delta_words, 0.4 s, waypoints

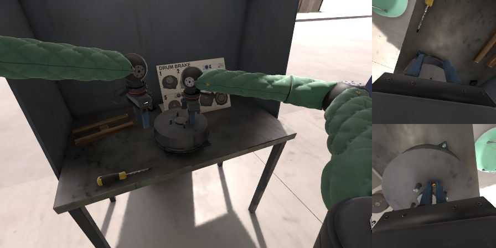R 25 473 662, 0 100 0, 17 0 -98, 10. L -168 401 562, 0 100 0, -62 0 78, 50. Base. Head -29 36. Camera 1404, 0 59 81, 100 0 0

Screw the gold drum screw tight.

R left 1 near 1 cw 10 open 15 L right 0 B500500500 E501500
